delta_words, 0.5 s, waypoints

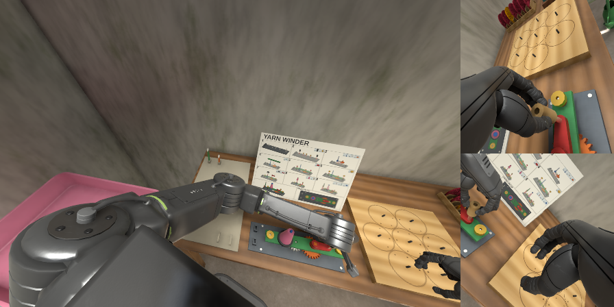R 492 486 45, 0 100 1, 7 -1 100, 33, tips 12 16 104, 20 62 105, 5 62 105, -9 34 55, -18 33 50. L 359 586 142, 0 100 1, -96 0 -27, 14, tips 13 -24 105, 20 -50 105, 6 -52 105, -9 -36 47, -18 -35 43. Base. Camera 699, 0 72 70, 100 0 0

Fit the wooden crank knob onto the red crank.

R right 0 tipaway 0 open 1t500500500i500500500m500500500r500500499l501500499 L down 13 close 14t500488497i499506498m499506498r500501500l500500500 B500500500
